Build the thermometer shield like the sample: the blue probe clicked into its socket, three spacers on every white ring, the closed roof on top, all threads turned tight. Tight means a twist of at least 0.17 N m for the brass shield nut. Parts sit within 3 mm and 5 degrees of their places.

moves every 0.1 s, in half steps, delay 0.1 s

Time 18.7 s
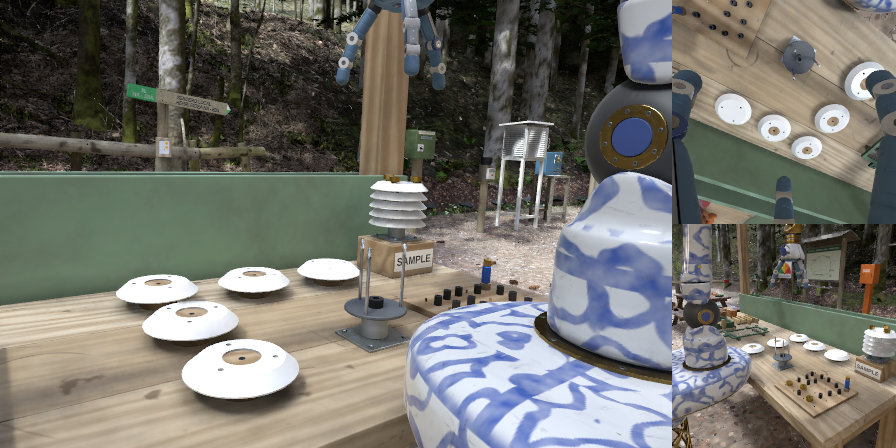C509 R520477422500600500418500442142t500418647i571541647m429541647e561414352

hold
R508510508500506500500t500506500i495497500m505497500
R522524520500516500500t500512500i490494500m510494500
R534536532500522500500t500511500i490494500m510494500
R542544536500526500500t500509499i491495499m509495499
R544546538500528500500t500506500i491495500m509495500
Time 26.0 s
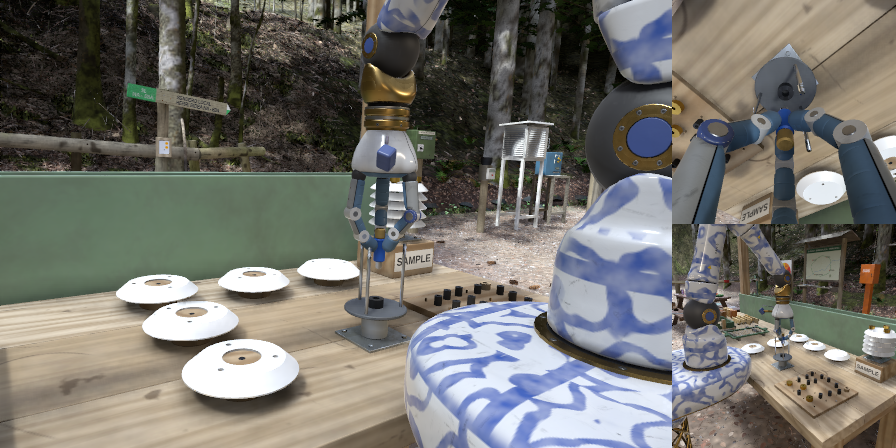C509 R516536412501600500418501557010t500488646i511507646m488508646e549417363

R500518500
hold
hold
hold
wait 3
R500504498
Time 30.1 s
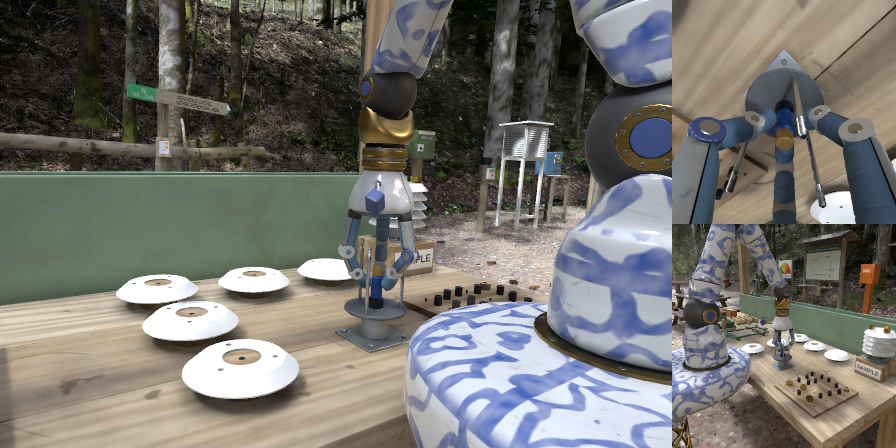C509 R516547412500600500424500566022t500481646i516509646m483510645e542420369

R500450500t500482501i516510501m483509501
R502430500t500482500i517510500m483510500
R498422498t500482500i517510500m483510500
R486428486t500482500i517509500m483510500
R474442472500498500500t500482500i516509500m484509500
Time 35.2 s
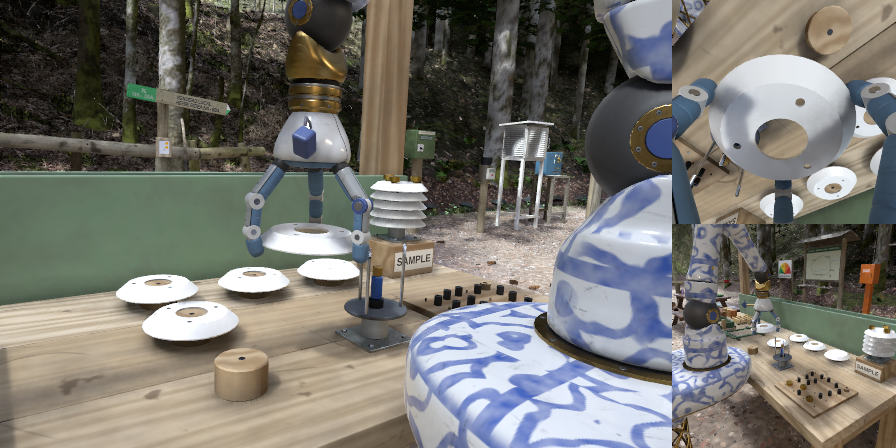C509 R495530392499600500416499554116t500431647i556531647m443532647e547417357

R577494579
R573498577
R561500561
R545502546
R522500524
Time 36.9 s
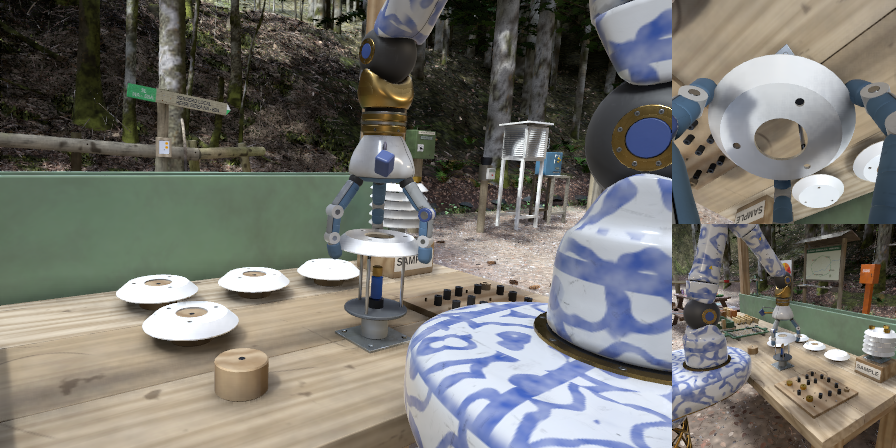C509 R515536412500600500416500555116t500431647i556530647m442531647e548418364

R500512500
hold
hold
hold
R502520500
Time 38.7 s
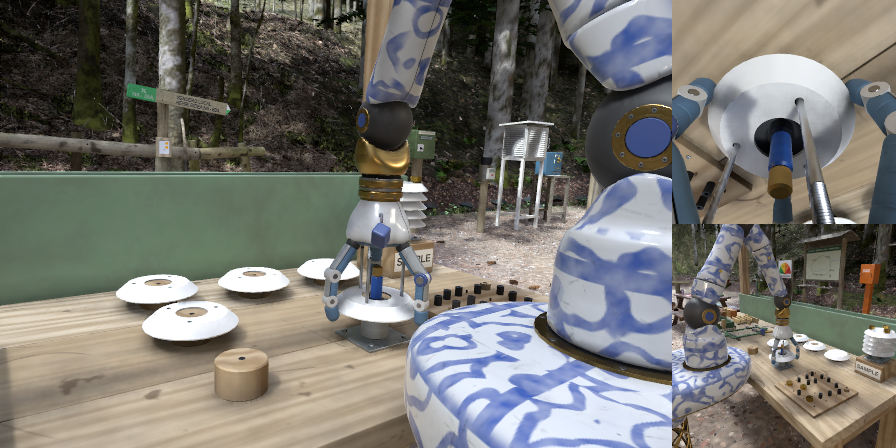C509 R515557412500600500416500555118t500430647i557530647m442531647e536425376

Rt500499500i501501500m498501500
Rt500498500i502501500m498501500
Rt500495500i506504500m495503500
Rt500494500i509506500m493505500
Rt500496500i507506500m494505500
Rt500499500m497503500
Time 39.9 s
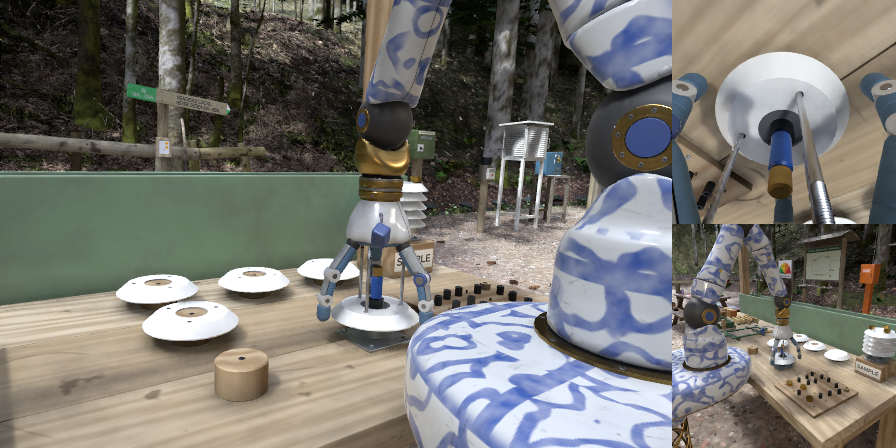C509 R515556412500600500416500555138t500423647i567538647m434538647e536425376

R500440500t500512500i490494500m510494500
R500436500t500509500i490495500m510494500
R500434500t500506500i490495500m510494500
R500434500t500504500i490494500m510494500
R500436500t500505500i490494500m510494500
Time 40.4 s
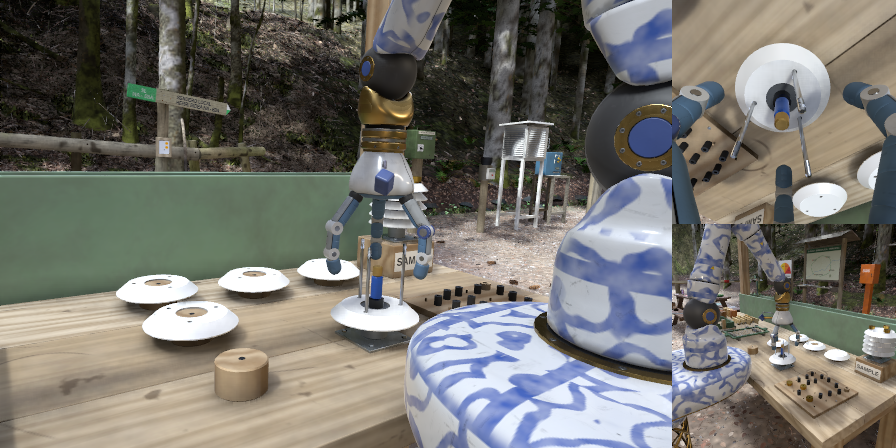C509 R515539412500600500416500555107t500437647i553531647m448530647e545419366

R500438502t500507500i490494500m510494500
R512446510500496500500t500508500i490494500m510494500
R526458522500490500500t500508500i490494500m510494500
R540478530498486498500t500508500i490494500m511494500
R550496535500484498500t500508500i489494500m511494500
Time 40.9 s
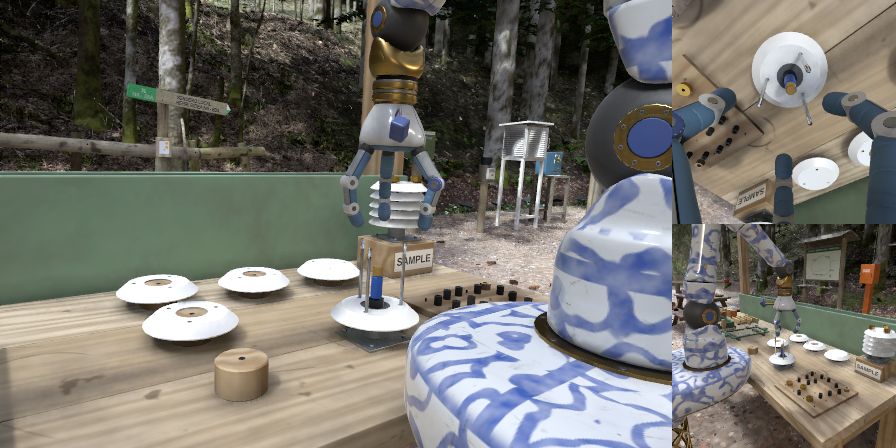C509 R519525415500600500414500551077t500448647i538522647m463521647e554416358

R552508537500484500500t500510500i489494500m511494500
R552508537500484500500t500512500i489494500m511494500
R552506539500484500500t500512500i489494500m511494500
R552508539500484498500t500512500i490494500m509495500
R552514537502484498500t500512500i495497500m505497500
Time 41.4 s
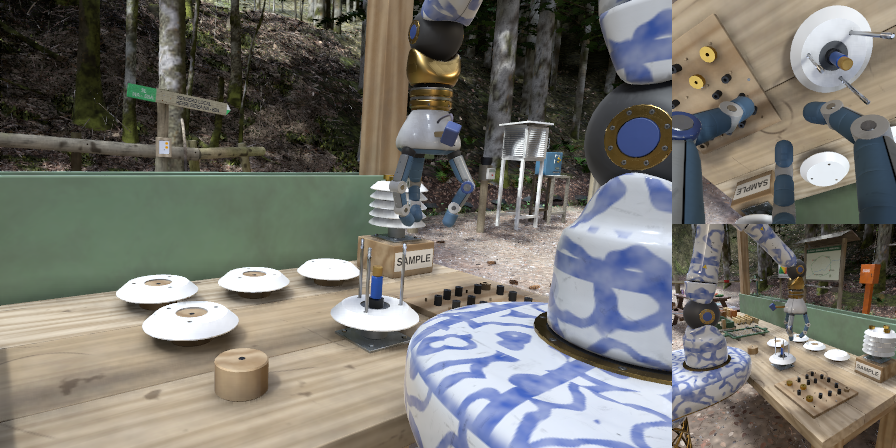C509 R534526425500600499407500537041t500464647i522513647m479512647e555416362

R550520535502482500500t500512500i496497500m503498500
R544530532500482500500t500504500i497498499m502499499
R540540530500482498500t500503498i492496497m507496497
R534548526502484498500t500503500i499500500m501500500
R532552522502484500500t500504500
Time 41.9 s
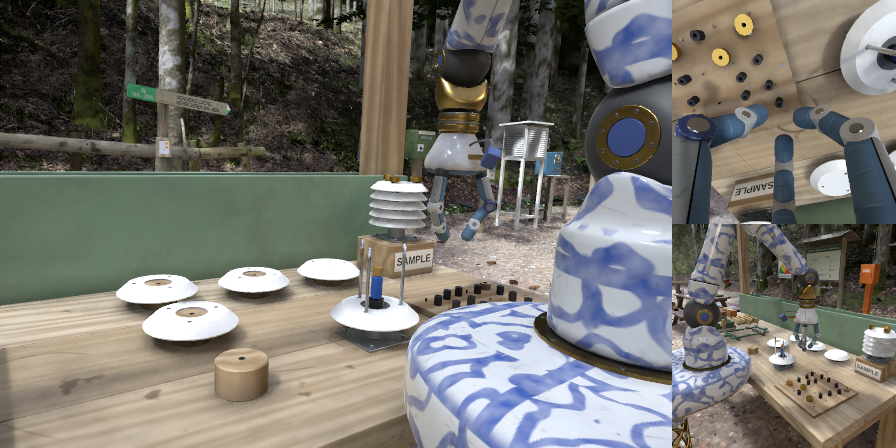C509 R547536435500600499402500519021t500477646i514508646m486508645e552420375

R532552522500484500500t500503501
R532550522500484500500t500501499i499499499m501499499
R530552522502484500500t500502500i501500500m499500500
R530552522502484500500
R528546520502486500500
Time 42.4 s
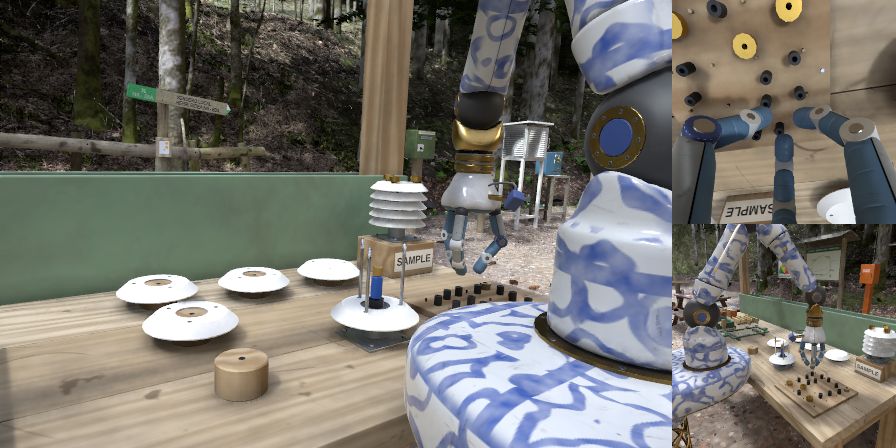C509 R555549440500600500400500505021t500480646i516509646m485509646e552425386

R522536516502488500500
R512520508500492500500
hold
hold
hold
hold
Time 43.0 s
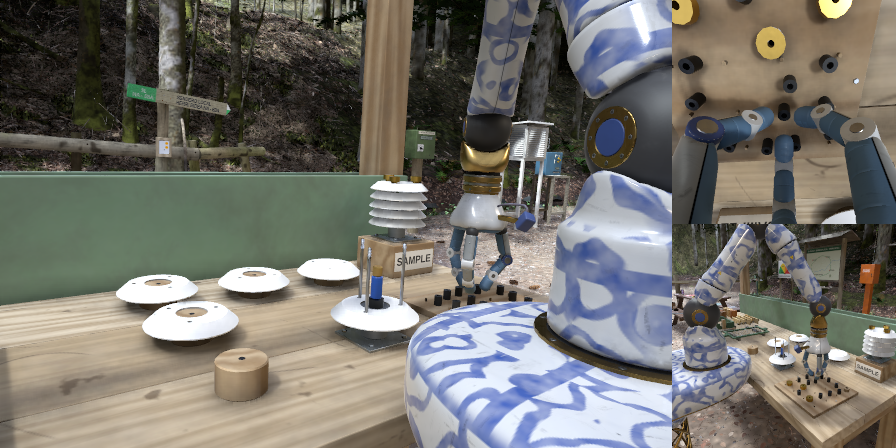C509 R559556443500600500400500498022t500481646i516509647m484509646e554429394

R502512498
R502524498
R502528500
R500524498
R500512498
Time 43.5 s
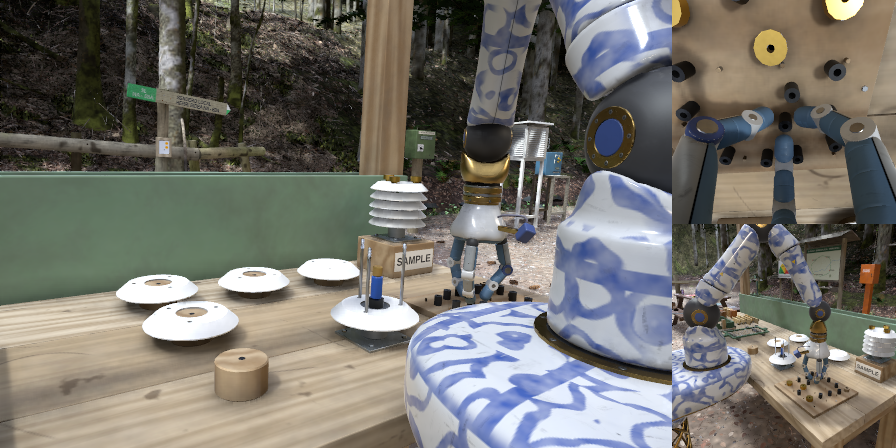C509 R559561443500600500400500498022t500481646i516509647m484509646e554432397

hold
R500500500
hold
Rt500503500i498499500m502499500
Rt500505500i496498500m504498500
Rt500505500i496498500
Rt500505500i495497500m504498500
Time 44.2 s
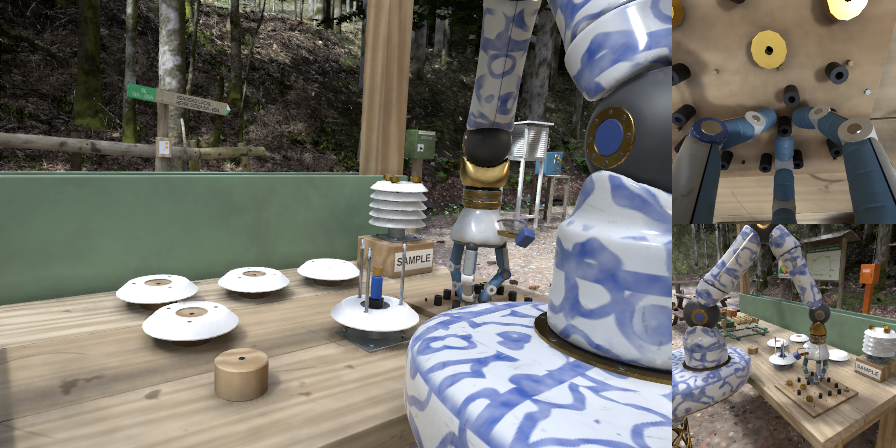C509 R559562443500600500400500498016t500485647i514508647m486508647e554432397

Rt500505500i495497500m504498500
Rt500505500i495497500m504497500
Rt500501500i498499499m501499499
Rt500505497i492495495m507496496
Rt500510494i486492491m514492491
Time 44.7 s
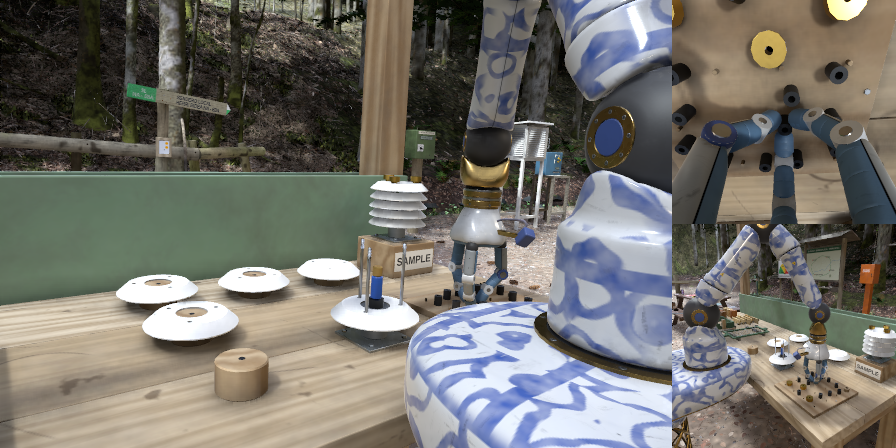C509 R559561443500600500400500498010t500488647i511507648m488507647e554432397

Rt500513493i483490489m517490490
R500494500m517491490e490498496
R500474500e490488482
R494450498e496476464
R470438486e491466448
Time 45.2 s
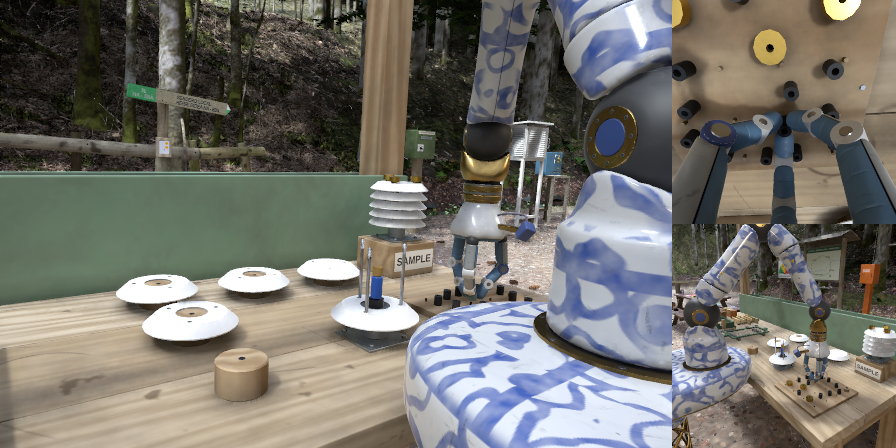C509 R559558443500600500400500498007t500490646i510506646m489506646e553431396

R446436473500498498500
R426444465500496498500
R418454461500496500500
R416456459
R418456461498496502500
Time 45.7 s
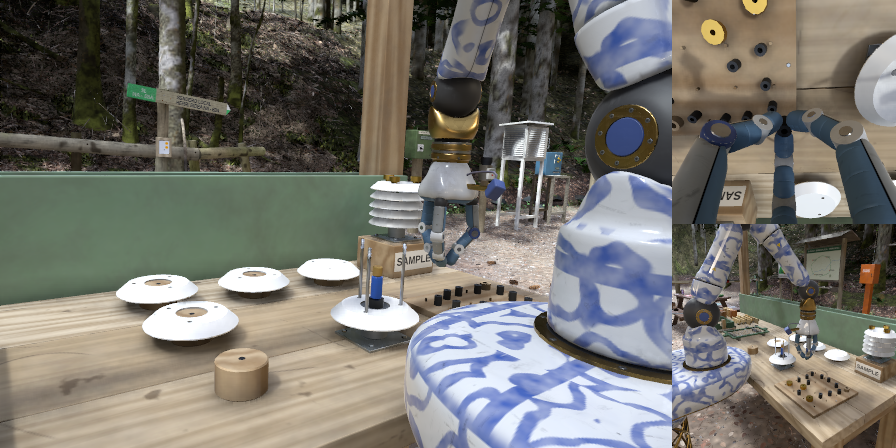C509 R542542435501600501400501495007t500490646i510506646m489506646e550422380

R416458459
R416458459498496500500
R416458459500496500500i485492491
R420460461
R438468471498498502500
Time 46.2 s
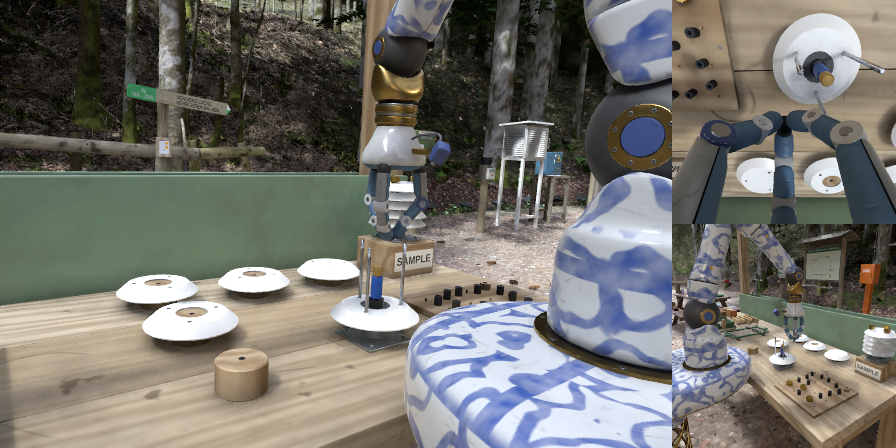C509 R519531423501600501400501492007t500490646i510506646m489506646e548418367

R458478480
R478488490
hold
R498500500500498500500
R500500500
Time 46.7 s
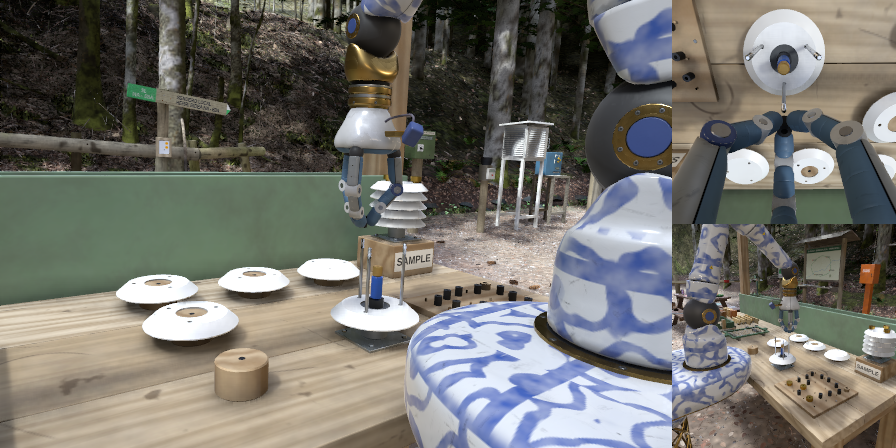C509 R511527419500600500400500491007t500490646i510506646m489506646e548418364

hold
hold
hold
R502508500
R504516500
R502516500
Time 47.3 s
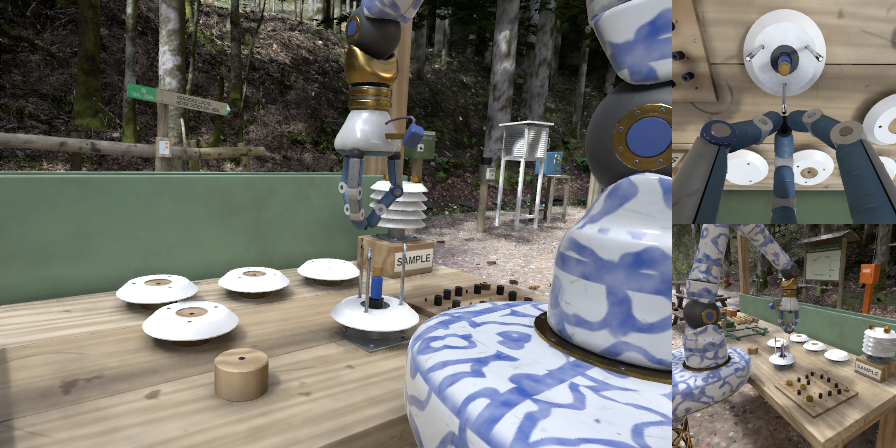C509 R511528419500600500400500491007t500490646i510506646m489506646e548418365

R500514500
R500512500
R500510500
R500506500
hold
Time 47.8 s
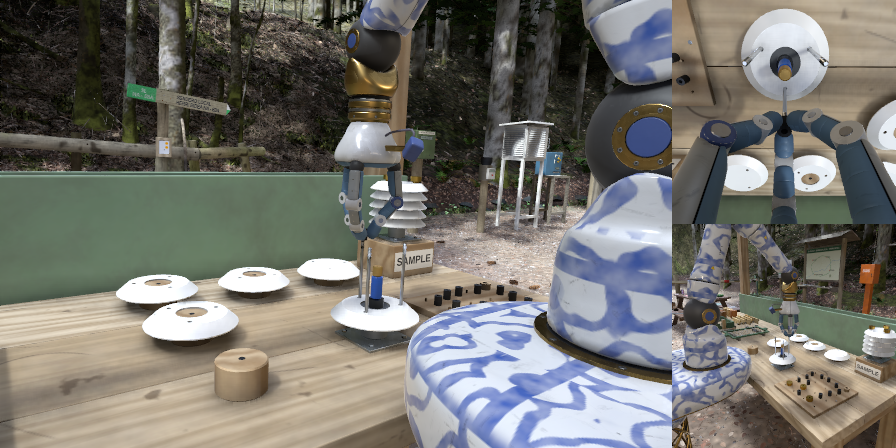C509 R511531419500600500400500491007t500490646i510506646m489506646e546419366

hold
R502526500
R502554500
R500570500
R500572500
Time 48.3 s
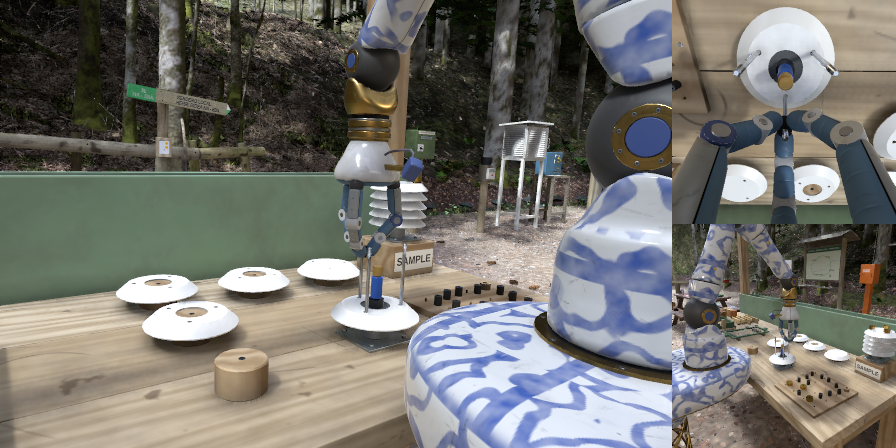C509 R511539419501600500400501491007t500490646i510506646m489506646e543420369

R502566498
R500552498
R500528500
R500510500
hold
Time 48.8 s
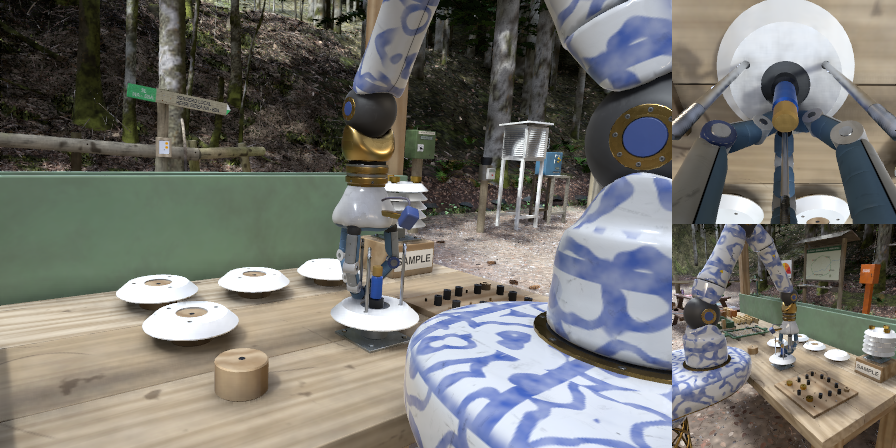C509 R511553419500600500400500491007t500490646i510506646m489506646e536425378

hold
Rt500506497i492496496m509495495
R502500500t500499500i499500500m501500500
Ri501500500m499500500
Rt500499500i501500500m499501500
Rt500498500i502501500m499501500
Rt500497500i502501500m498501500
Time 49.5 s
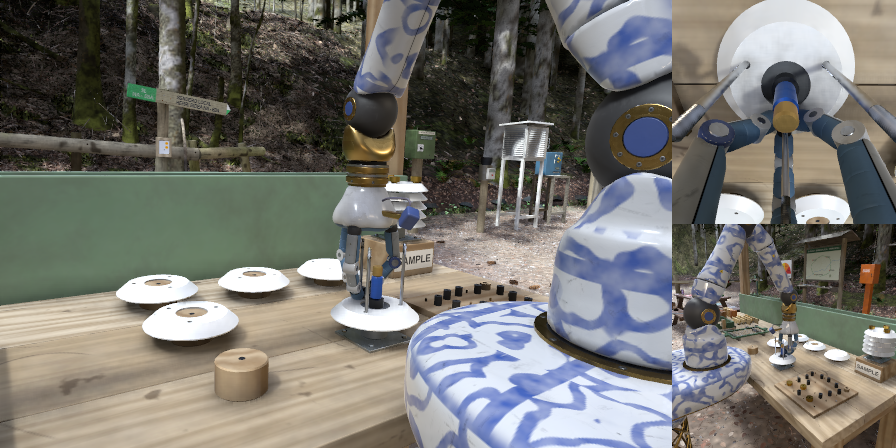C509 R511553419500600500400500491011t500488646i511507647m487507647e536425378

Rt500494500i505503500m495503500
Rm496502500
Rm498501500
hold
R500486500t500499500
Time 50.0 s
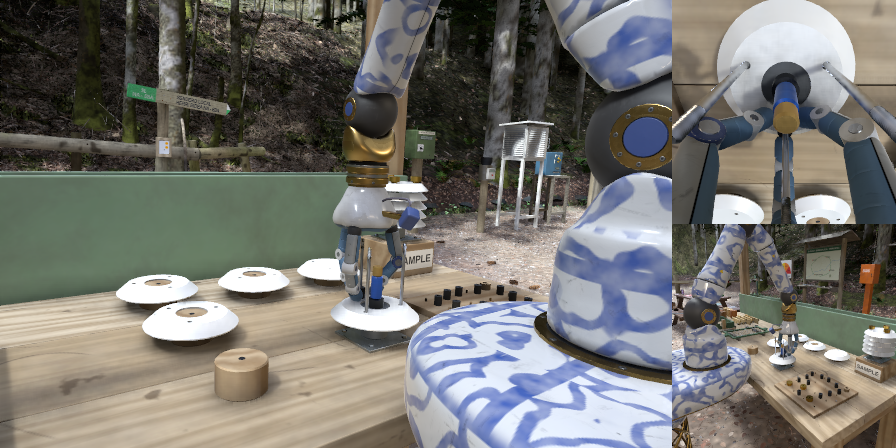C509 R511553419500600500400500491022t500482646i516510647m483510647e536425378

R500462500
R500436500
R498414500
R502404502
R512404504500498500500
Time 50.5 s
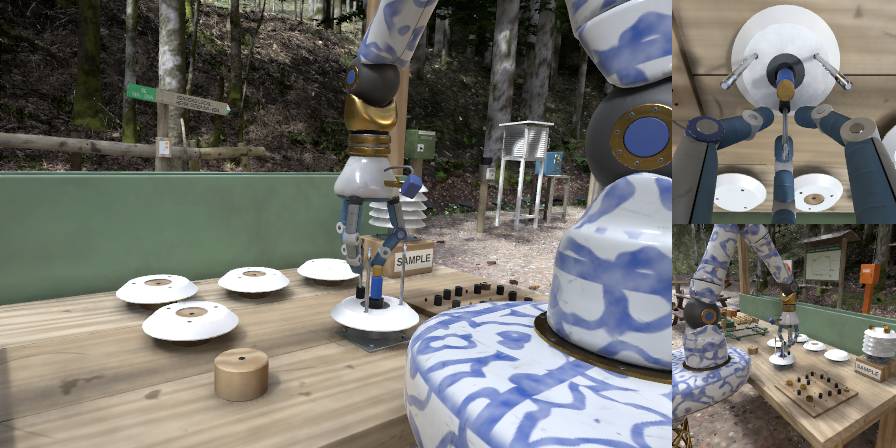C509 R511540419500600500400500491023t500481646i517510647m483510647e543421370

R536432514500492500500
R568476523498486500500
R586516529498482498500
R588538529500480498500
R584548529500480500500
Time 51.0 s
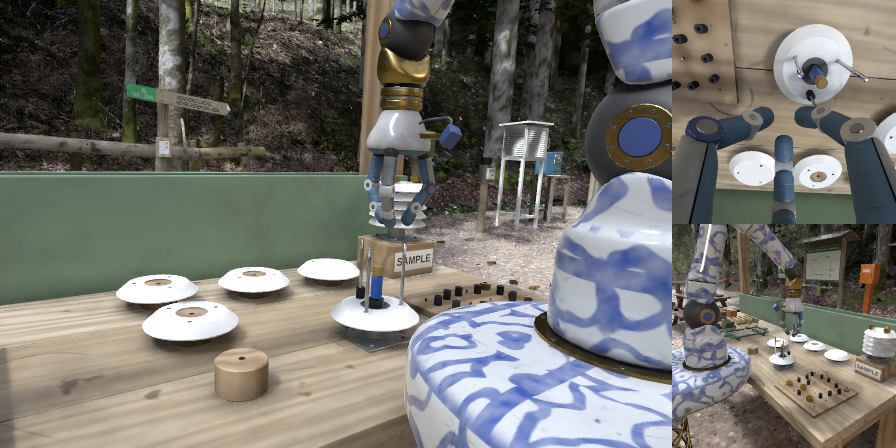C509 R524528424500600500402500481023t500481646i517510647m483510647e552417365

R580556527500480500500
R576560527502482498500
R576560525502482498500
R576560523500480498500e501522556
R576560523500480498500
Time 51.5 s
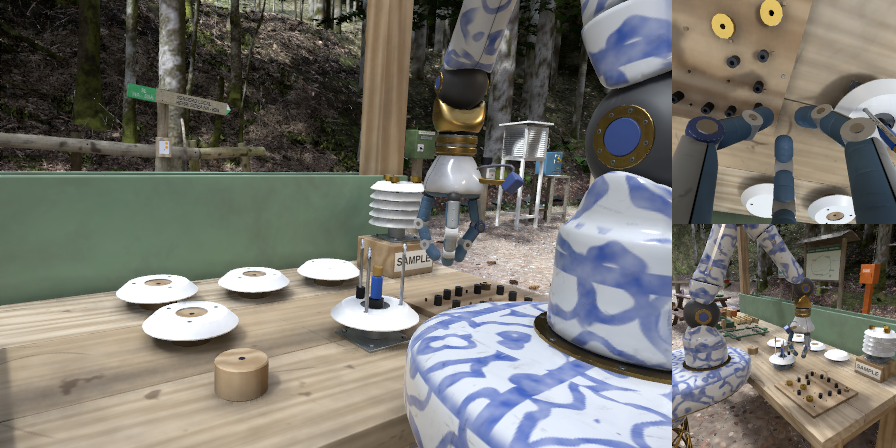C509 R546543431500600500407500464023t500481646i517510647m483510647e553421377

R564554521502484500500
R550540517502488500500
R530522510502492498500
R510508504
hold
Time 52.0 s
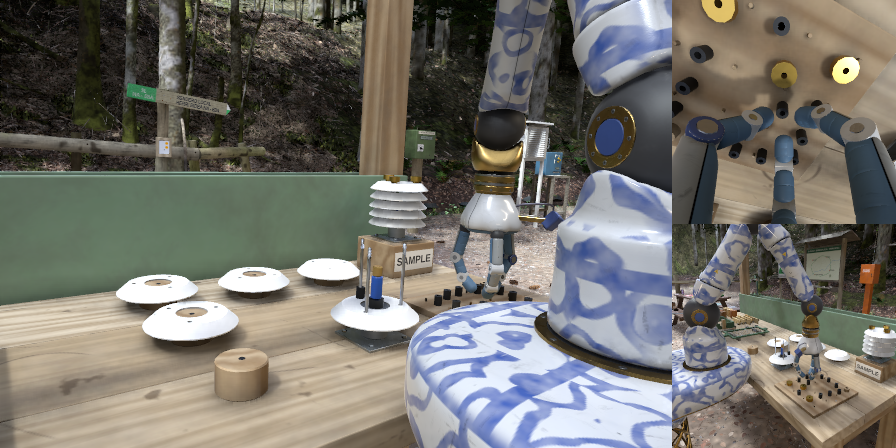C509 R561555436500600500413500451023t500481646i517510647m483510647e556427389

R500500500500500500500
hold
hold
R500512498
R502524498
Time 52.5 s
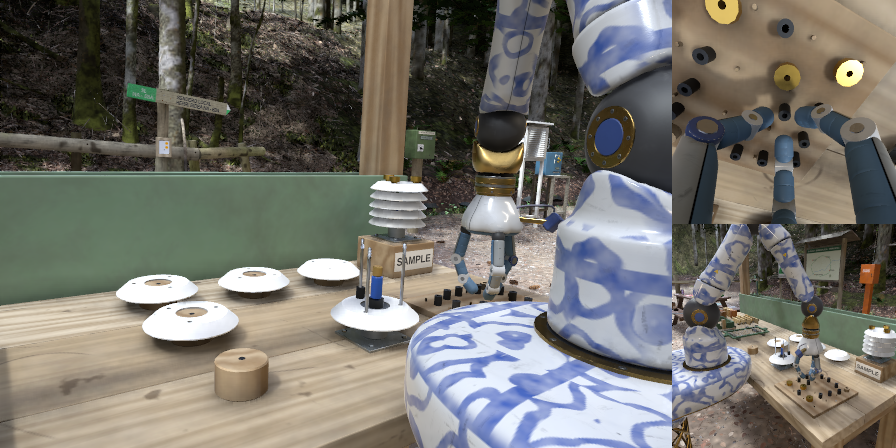C509 R562556436500600500413500451023t500481646i517510647m483510647e556427390

R502528500
R500524500
hold
R500504500
hold
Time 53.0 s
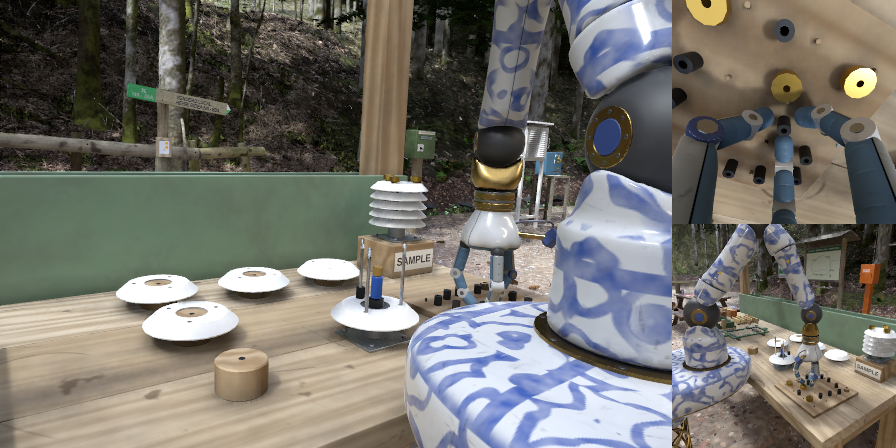C509 R562561436500600500413500451023t500481646i517510647m483510647e556430394

hold
R500498500t500502500i497498500m503498500
Rt500505500i495497500m505497500
hold
Rt500505500i495497499m505497499
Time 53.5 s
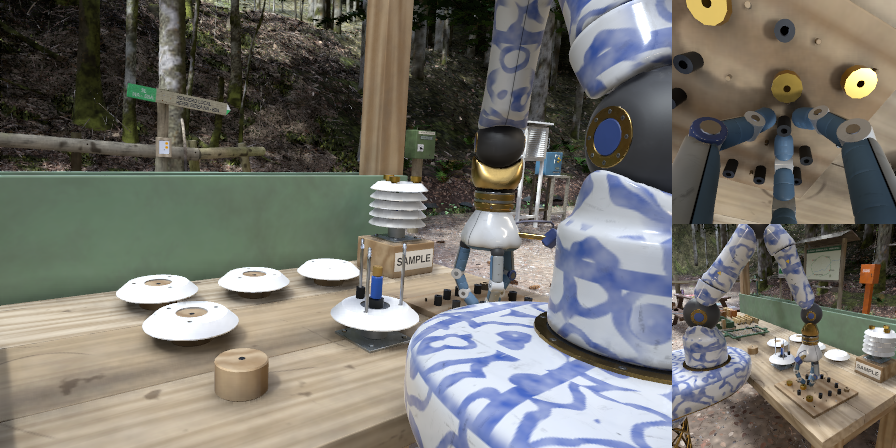C509 R562561436500600500413500451016t500484646i514508647m486508647e556430394

Rt500505500i495497499m505497499
Rt500505500i495497500m505497500
Rt500503499i496497498m504498498
Rt500507495i490494493m511494493
Rt500511493i484491489m516491489
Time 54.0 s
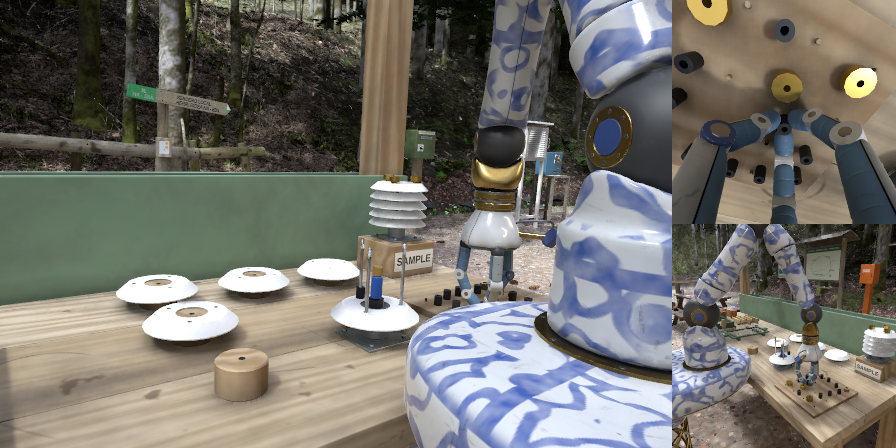C509 R562561436500600500413500451009t500488647i511506647m489506647e556429394

Rt500512493i484491489m516491489
R500496500
R500476500i485492490m515492490
R496452498
R480438486500506500500
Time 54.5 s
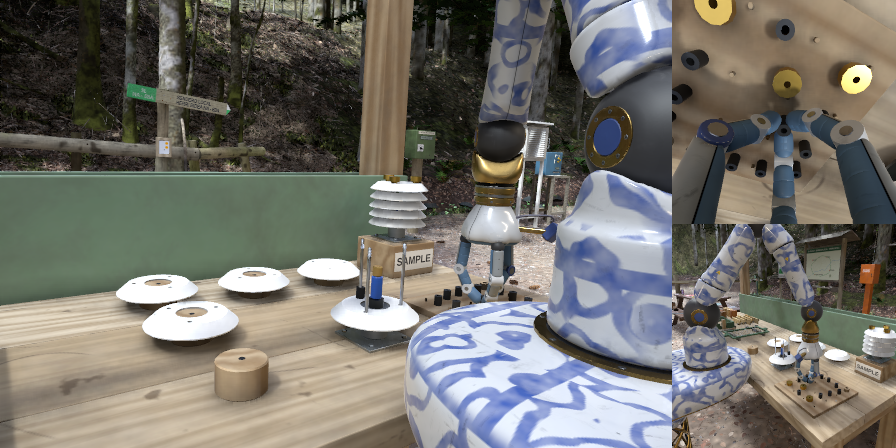C509 R562558436500600500413500451007t500488646i510505646m490505646e556428392

R460430474500512500500
R444434465500514500500
R434442457500516500500
R432446457498518500500
R432446457498518502500
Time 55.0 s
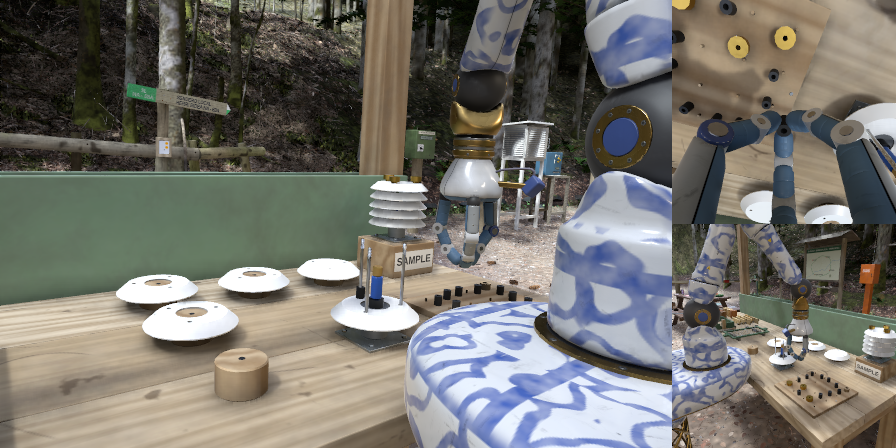C509 R548541427501600501407501462007t500488646i510505646m490506646e554419374

R430446457498518502500
R429450455498518500500i485493491
R423462451498518500500
R421476449498518502500
R419488449498518502500
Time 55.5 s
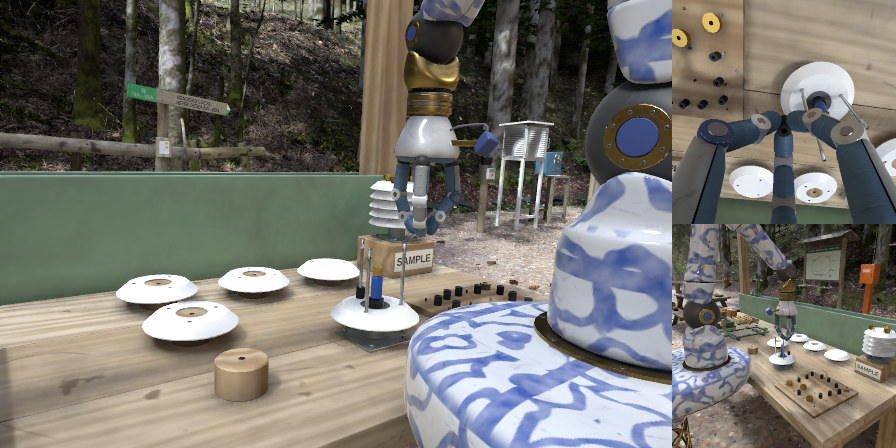C509 R529528414501600501402501479007t500489646i510505646m490506646e557415358

R423494451498516502500
R438498461498512502500
R456498472500508502500
R478500486500504500500
R494500496498502500500
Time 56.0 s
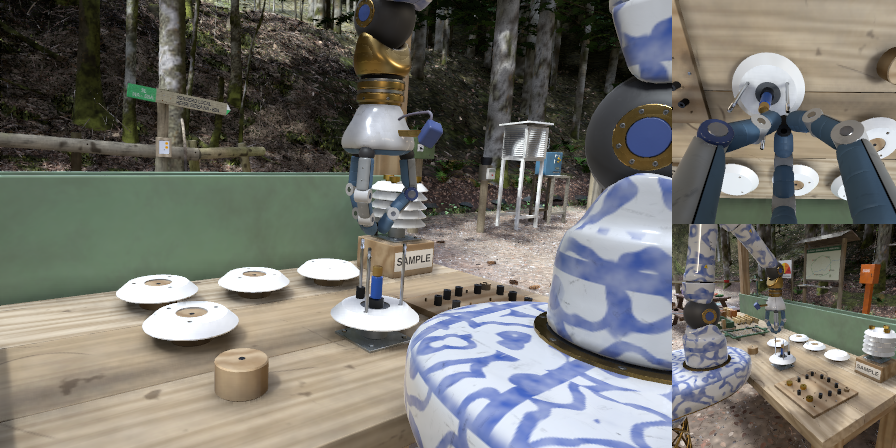C509 R512527404500600501400501490007t500489646i510505646m490506646e555415355

hold
hold
R500500500500500502500
hold
hold
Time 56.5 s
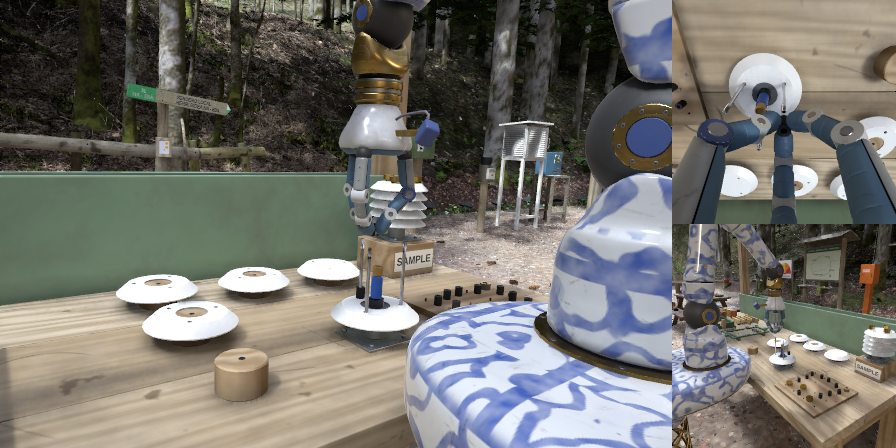C509 R512527404500600500400500491007t500489646i510505646m490506646e555415356

R500508500
R500516500
R500518500
R502516500
R502512500i485494491
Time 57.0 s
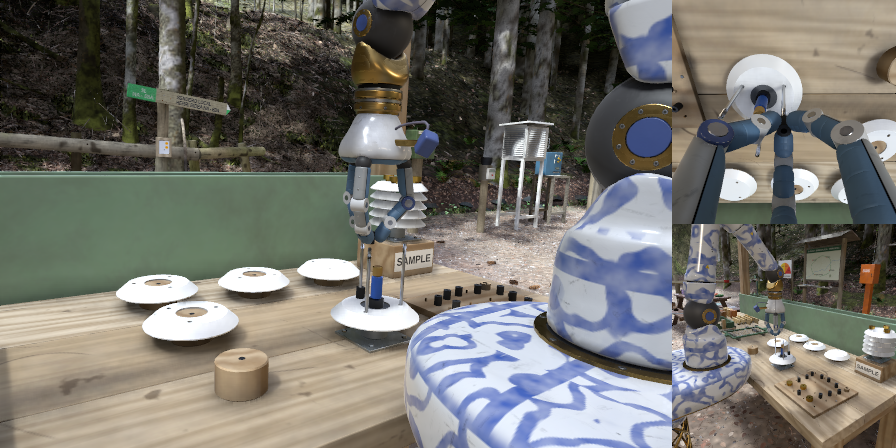C509 R512530404500600500400500491007t500489646i510505646m490506646e554415357

R500510500
hold
hold
hold
R500526500
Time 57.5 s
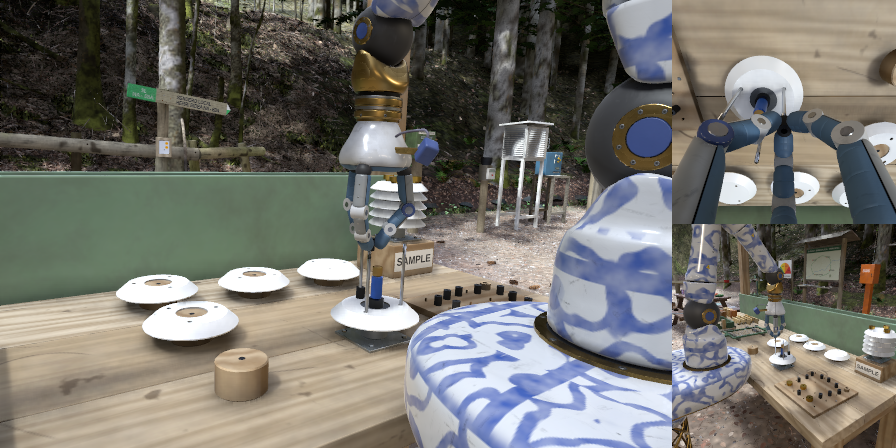C509 R512532404500600500400500491007t500489646i509506646m490506646e553416358

R500554500
R500570502
R500572500
R500566500
R502552500
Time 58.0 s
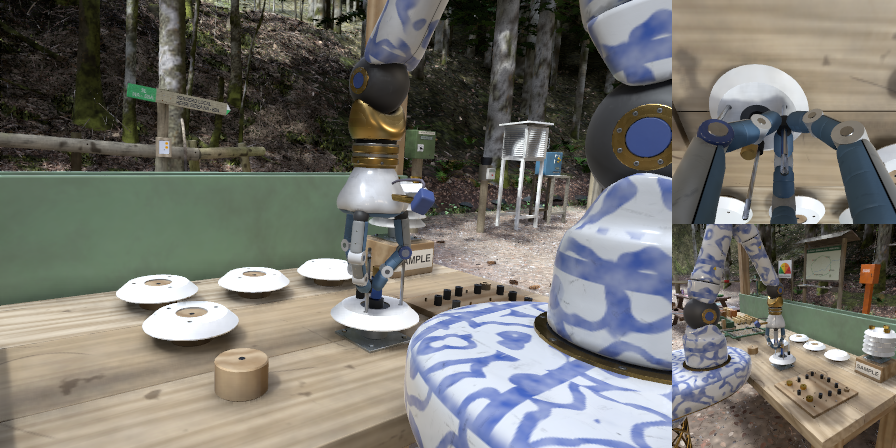C509 R512548404500600499400500491007t500489646i509506646m490506646e544419366

R502530500
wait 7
Rt500508496i489494494m512494493
Rt500503499i496498498m504498498
Rt500499500i501500500m499500500
Rt500499500i501501500m499500500
Rt500498500i501501500m499501500
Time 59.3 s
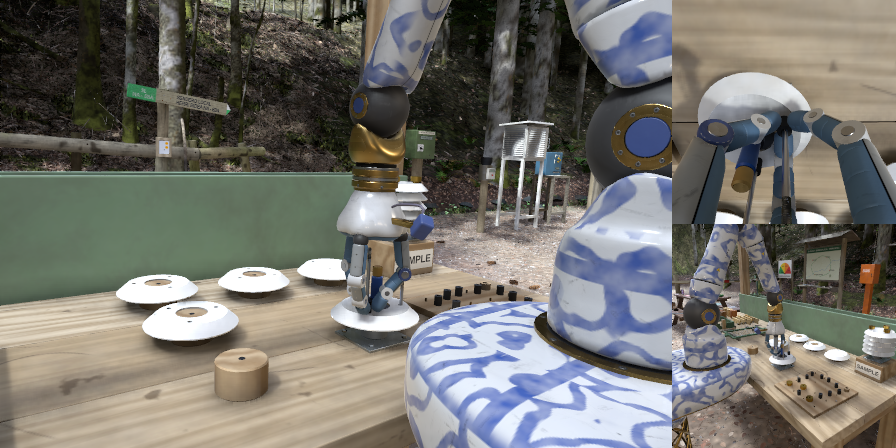C509 R512553404500600500400500491010t500488646i511507646m488506646e540422371

Rt500498500i502501500m498501500
Rt500496500i503502500m497502500
hold
Rt500497500i503501500
Rm498501500
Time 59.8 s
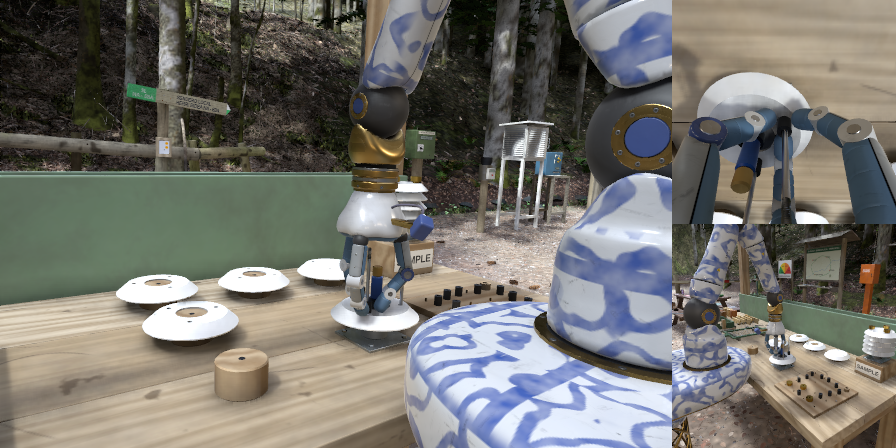C509 R512553404500600500400500491018t500483646i514509646m485508646e540422371

R500494500t500498500m499501500
R500474500i501501500
R500448500t500499501
R500422498
R500404502
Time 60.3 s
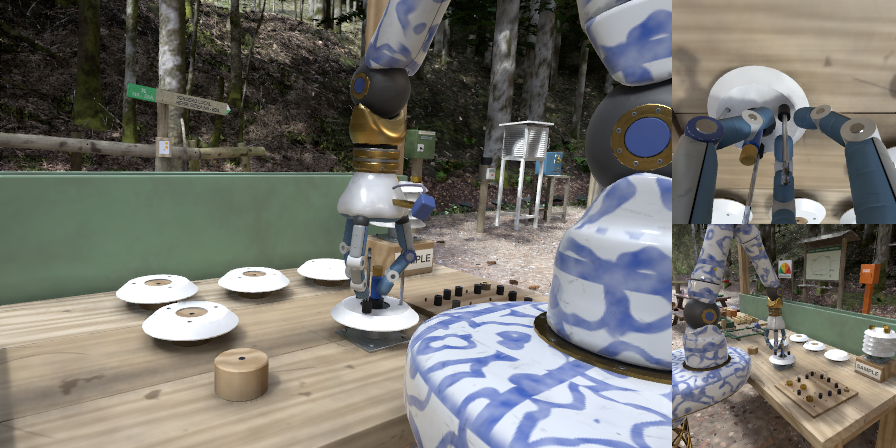C509 R512545404500600500400500491021t500481647i516510646m484509646e544419367

R506402508500500498500
R518414522
R539452546500496500500
R559492567498494500500
R567516579498496498500
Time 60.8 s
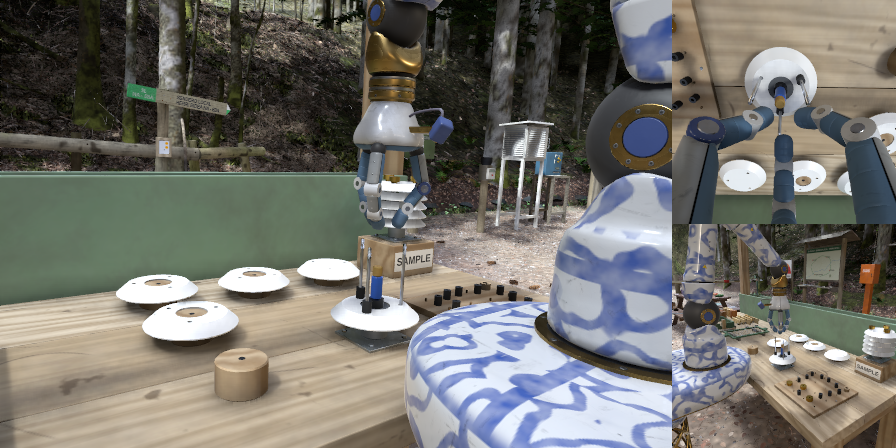C509 R518525411499600500401499489021t500481647i516510646m484509646e556415356

R567524579500496498500
R563536573502494500500
R561546571502494500500
R561554569502494498500
R559558567502494498500e481530572
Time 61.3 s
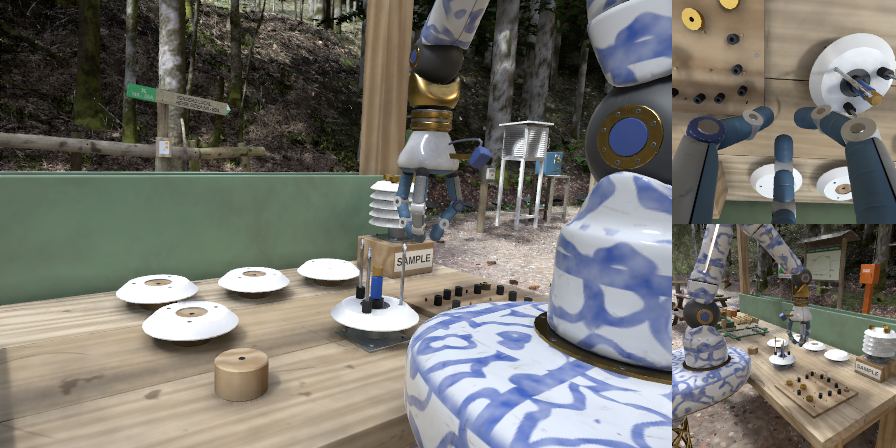C509 R536534431500600499401499484021t500481647i516510646m484509646e552419370

R559558567
R559556567502496500500
R559558565502494500500
R555556563502494500500
R543544550502496498500
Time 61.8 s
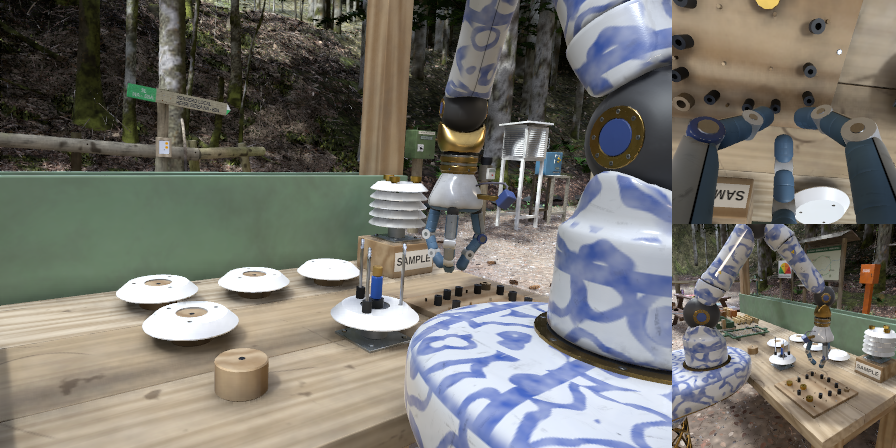C509 R551550449500600499402499479021t500481647i516510646m484509646e551428391

R530530536502498498500
R514516518
hold
R500500500
hold
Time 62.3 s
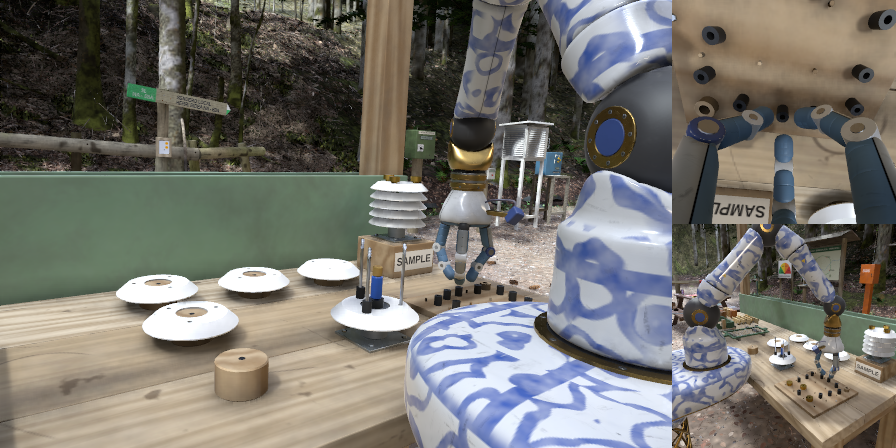C509 R557556456500600500403500477021t500481647i516510646m484509646e553434400

hold
R500510502
R502522502
R502524502
R500518500
R500510500
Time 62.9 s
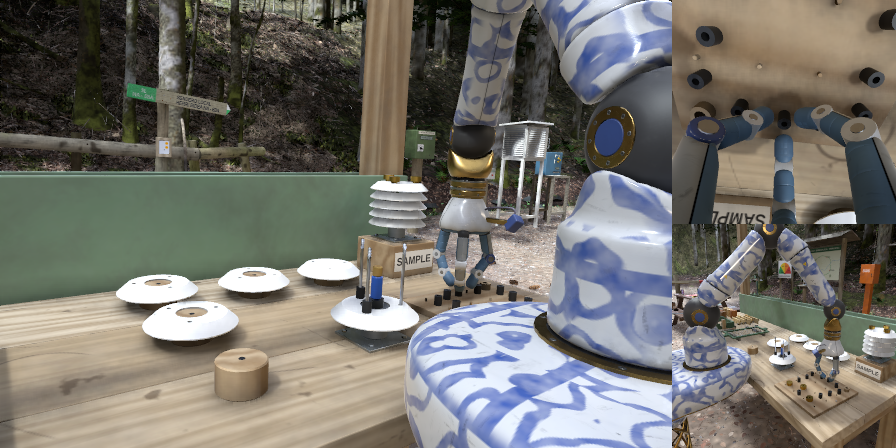C509 R557559456500600500403500477021t500481647i516510646m484509646e553436402

hold
hold
hold
Rt500506500i497498501m504498501
hold
Rt500506499i496497500m504498500
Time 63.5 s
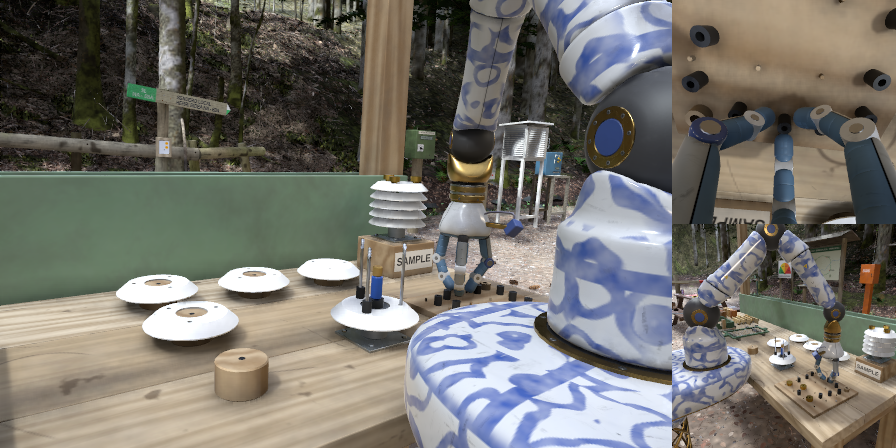C509 R557561456500600500403500477018t500484647i515509647m485508647e553437403

Rt500506500i495497500m506497500
Rt500505500i495497500
Rt500501499i499499499m502499499
Rt500505497i493496496m507495495
Rt500510494i487492492m514492491
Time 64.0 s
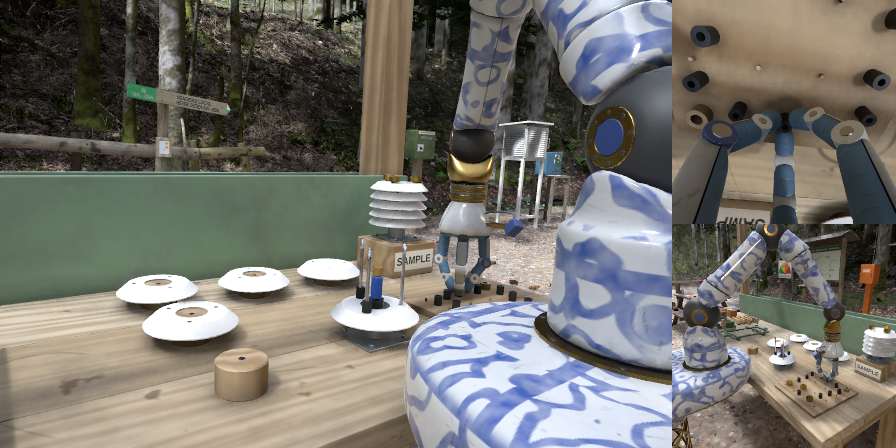C509 R557560456500600500403500477010t500488647i512507647m489507648e553437403

Rt500513493i483491490m517490489
hold
R500486500i485492490
R498462498m517490489
R488442484
